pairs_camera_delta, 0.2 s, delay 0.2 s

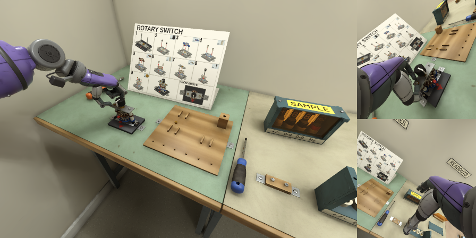R 189 -137 106, 0 74 67, 42 -61 67, 96, tips 15 -12 123, 21 106 124, 4 106 125, -13 107 122. L -230 -53 543, 5 72 69, -83 42 -38, 7, tips 18 -31 107, 18 -63 108, 6 -43 74, -10 -40 66. Base. Head 25 42. Camera 394, 0 -74 -67

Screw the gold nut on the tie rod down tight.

R: position x=+0 y=+0 z=+0 | L: position x=+0 y=+1 z=+0 rotation rx=-0.2 ry=-21.7 rz=-19.2 thumb thumb_x=+0 thumb_y=+0 thumb_z=+0 index index_x=+0 index_y=+0 index_z=+0 middle middle_x=+0 middle_y=+0 middle_z=+0 ring ring_x=+0 ring_y=+0 ring_z=+0 | base forward=+0 left=+0 turn_left=+0.0
